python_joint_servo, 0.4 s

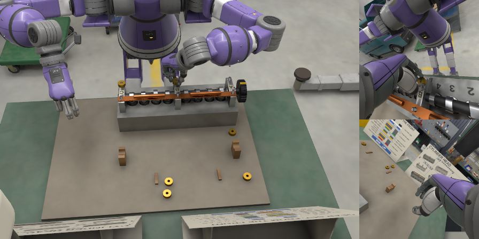R joints 136 66 -93 112 84 -71 35, 518 -238 215, 0 0 -100, 97 25 0, 31, tips 15 24 125, 24 69 125, 6 70 125, -10 40 66. L joints 116 43 -80 110 129 -89 -74, 355 82 153, 0 -1 -100, 81 59 0, 16, tips 16 -32 124, 24 -65 126, 6 -62 125, -10 -40 61. Torso joints 430. Base. Camera 1259 5 1001, -65 7 -76, 9 100 1
right.servo_j([2.382, 1.148, -1.618, 1.954, 1.458, -1.235, 0.603])
right.gripper.move(0.031)
right.move_thumb(0.015, 0.024, 0.125)
right.move_index(0.024, 0.069, 0.125)
right.move_middle(0.006, 0.070, 0.125)
right.move_ring(-0.010, 0.040, 0.066)
left.servo_j([2.024, 0.750, -1.392, 1.922, 2.259, -1.555, -1.285])
left.gripper.move(0.016)
left.move_thumb(0.016, -0.032, 0.124)
left.move_index(0.024, -0.065, 0.126)
left.move_middle(0.006, -0.062, 0.125)
left.move_ring(-0.010, -0.040, 0.061)
torso.move(0.430)
base.move(0.000, 0.000, 0.000)

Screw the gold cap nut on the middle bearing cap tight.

right.servo_j([2.384, 1.145, -1.617, 1.954, 1.458, -1.237, 0.606])
right.gripper.move(0.030)
right.move_middle(0.006, 0.069, 0.125)
right.move_ring(-0.010, 0.041, 0.066)
left.servo_j([2.017, 0.644, -1.381, 1.848, 2.269, -1.737, -1.506])
left.gripper.move(0.000)
left.move_thumb(0.018, -0.062, 0.111)
left.move_index(0.021, -0.043, 0.118)
left.move_middle(0.005, -0.046, 0.118)
left.move_ring(-0.010, -0.041, 0.057)
